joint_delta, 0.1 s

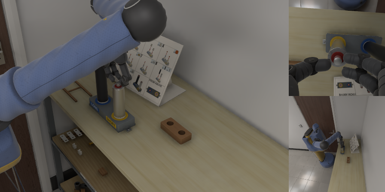R joints 131 36 -117 125 -72 25 88, 613 -162 214, 2 -1 -100, 5 100 -1, 21, tips 0 -22 158, 15 21 160, -15 21 160. Torso joints 552. Base. Camera -178 -1323 1114, 51 64 -57, 78 -62 0

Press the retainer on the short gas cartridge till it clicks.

R496488510491501511507501t500500500i500501500m500501500 B500500500
